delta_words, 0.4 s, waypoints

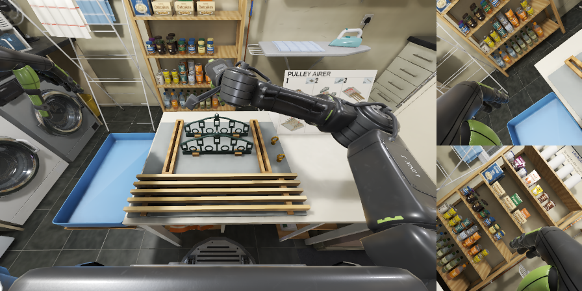R -7 252 472, 3 80 61, -37 -55 74, 96, tips 15 -12 123, 21 106 124, 4 106 125, -13 107 122, -28 104 102. L -401 214 332, 0 100 0, 0 0 -100, 96, tips 15 12 123, 21 -106 124, 4 -106 125, -13 -107 122, -28 -104 102. Base. Head 0 50. Camera 550, 0 77 64, 100 0 0

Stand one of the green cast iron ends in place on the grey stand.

R right 31 down 52 near 65 tipnear 20 cw 18 tipleft 10t500500500i500500500m500500500r500500500l500500500 L down 1 tipaway 0 B500500500
